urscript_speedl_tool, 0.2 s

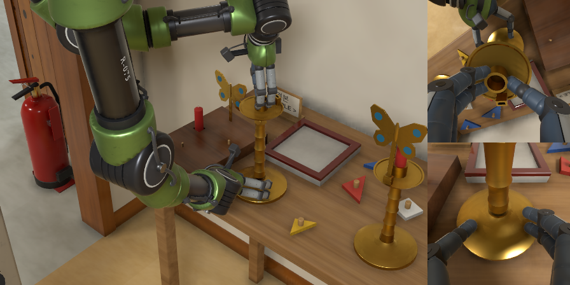R 65 1033 1216, 58 55 60, 76 -9 -64, 61, tips 0 -38 145, 12 39 147, -12 41 146. L 85 819 1241, 2 99 -10, -19 10 98, 19, tips 0 17 143, 12 -19 146, -12 -19 146. Base. Camera 1823, -1 60 80, 100 2 0

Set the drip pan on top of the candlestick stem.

speedl(in_tool([0.000, 0.000, 0.000, 0.00, 0.00, 0.00]), a=5) # right
rq_move(128) # right
set_thumb([0.000, 0.000, 0.000]) # right
set_index([0.000, 0.000, 0.000]) # right
set_middle([0.000, 0.000, 0.000]) # right
speedl(in_tool([0.003, 0.002, 0.022, 0.00, 0.00, 0.00]), a=5) # left
rq_move(247) # left
set_thumb([0.000, 0.000, 0.000]) # left
set_index([0.000, 0.000, 0.000]) # left
set_middle([0.000, 0.000, 0.000]) # left
set_base([0.000, 0.000, 0.00])
